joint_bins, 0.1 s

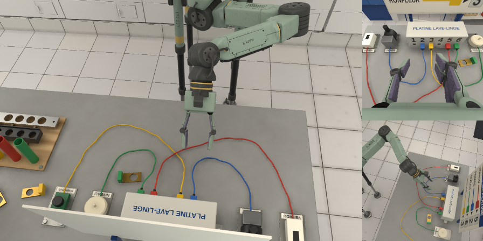R joints -68 106 75 115 106 70 -57, 814 60 162, 70 3 -71, 4 -100 -1, 60. Torso joints 618. Camera 1277 138 928, -56 -15 -81, -18 98 -5

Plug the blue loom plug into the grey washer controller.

done
